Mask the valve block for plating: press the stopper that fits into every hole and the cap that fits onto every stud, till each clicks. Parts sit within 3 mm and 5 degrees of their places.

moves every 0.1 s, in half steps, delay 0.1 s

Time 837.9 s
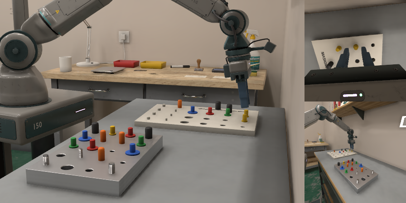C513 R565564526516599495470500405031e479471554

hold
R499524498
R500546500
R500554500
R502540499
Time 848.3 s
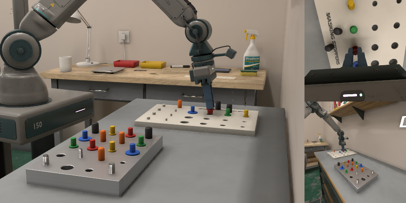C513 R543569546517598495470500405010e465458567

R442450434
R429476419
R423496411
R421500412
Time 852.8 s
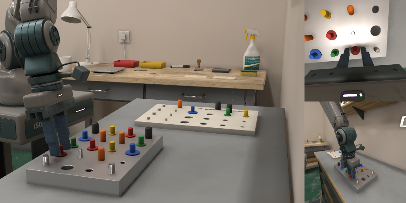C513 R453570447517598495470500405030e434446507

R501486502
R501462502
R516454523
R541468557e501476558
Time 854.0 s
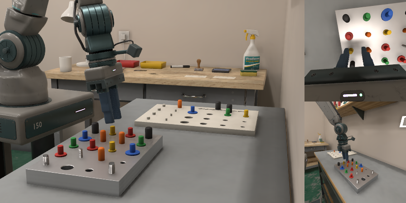C513 R476562479516599495470500405031e435438532

R572500596
R572500596
R570500596502500499500
R570500596
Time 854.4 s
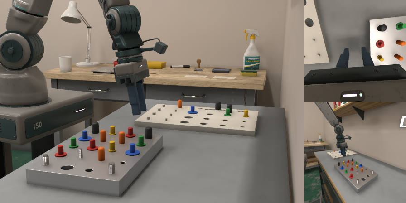C513 R493562501516599494470500405031e439439541

R570500596e527512553
R572500596e528516557
R571500597e528518554
R570500596e527520553
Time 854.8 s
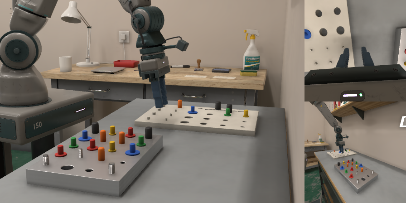C513 R507562520516599495470500405031e444441552

R570498596e527522553
R571500594e530526553
R565504586e529526549
R552512571e527528540
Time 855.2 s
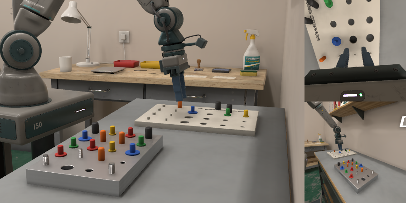C513 R520562537516599495470500405031e450446563

R535512549e521520526
R516506523e509510511
Re501502502
hold
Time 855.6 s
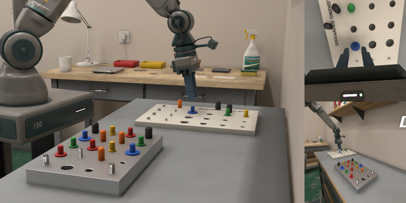C513 R529564550516599494470500405031e455450569

hold
hold
R502524499
R502546499
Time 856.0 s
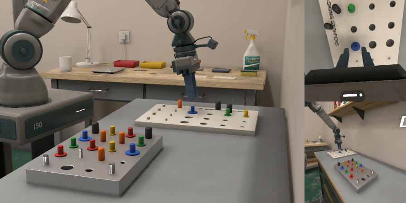C513 R530564550516599495470500405031e454450569

R503552500
R500540500
R500522500
R500510500
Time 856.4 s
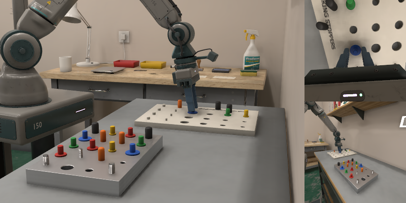C513 R530574550516599495470500405031e459454569

hold
hold
R499498498500500500469
hold
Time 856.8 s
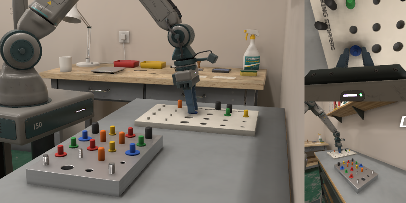C513 R530574550516599495470500405030e460454569

hold
hold
R500496500
R500474500
R497446497
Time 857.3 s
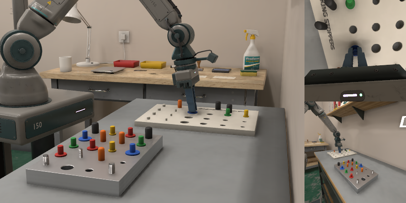C513 R530574550516599495470500405010e460454569

R487428477
R474428455
R459450427
R448478411
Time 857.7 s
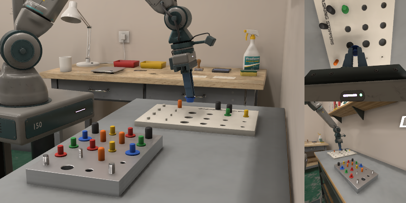C513 R526560544517598495470500405010e452448566

R445496403e478478454
R444500402e480482457
R442500403
R444500402
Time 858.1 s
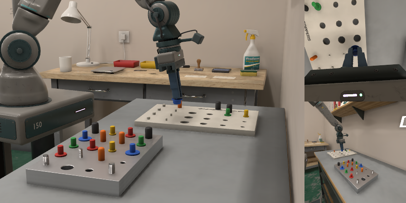C513 R515559525517598495470500405010e446443557

R445500403
R445500403
R442500403
R444500402
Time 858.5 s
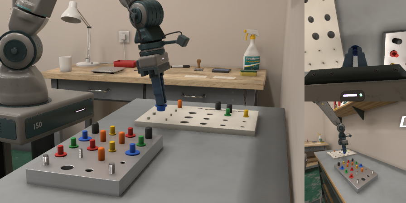C513 R505559508516599495470500405010e443440546

R445500403
R445500403
R442500403e497504458
R442500403
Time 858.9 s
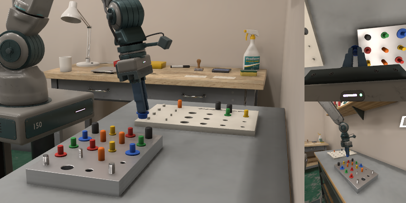C513 R494559488517598495470501405010e440440536

R445500403
R445500403
R442500403
R442500403498500501500
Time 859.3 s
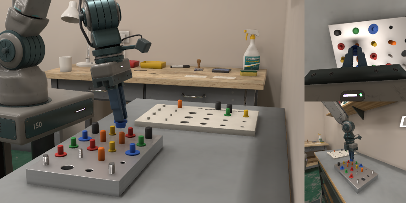C513 R482559468517598496470501405010e440441527

R445500403
R443500404
R443500404e502524445
R445502406
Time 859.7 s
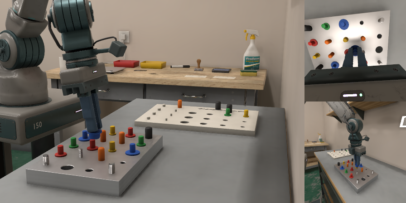C513 R469559446516599495470500405010e439445515

R454512421
R465518441
R481514467
hold
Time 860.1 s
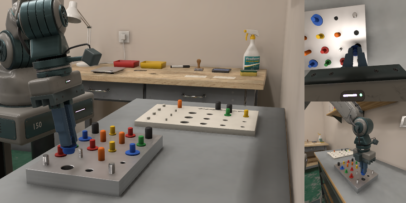C513 R460561431516599495470501405010e439450504

hold
hold
R500520500
R500538500
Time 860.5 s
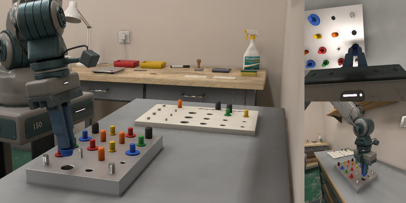C513 R460561430516599495470500405010e439451503

R500544500
R500536500
R501528502
R501522502
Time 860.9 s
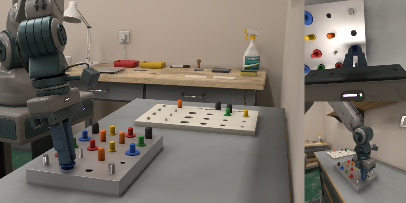C513 R460570430516599495470500405010e440454499

R501520502
R503526500
R503528500
R503524500
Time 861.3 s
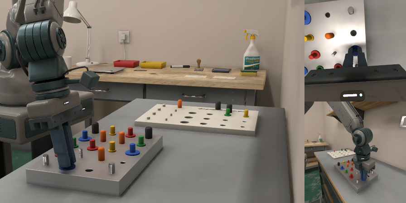C513 R460571430517598495470500405010e440455498

R501512502
R501500502
R501496502
hold
